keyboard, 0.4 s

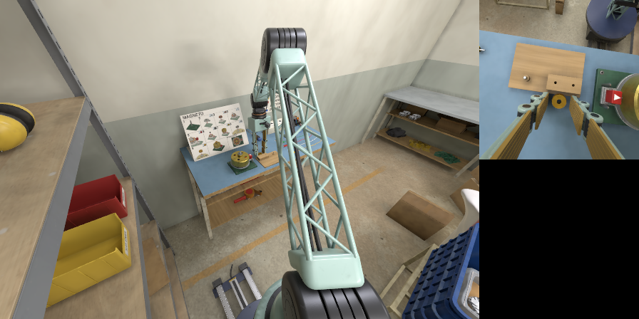R 138 711 943, 8 98 -16, -87 -1 -50, 50. Base. Camera 745, 0 64 77, 100 0 0

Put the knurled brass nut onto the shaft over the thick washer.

> x49
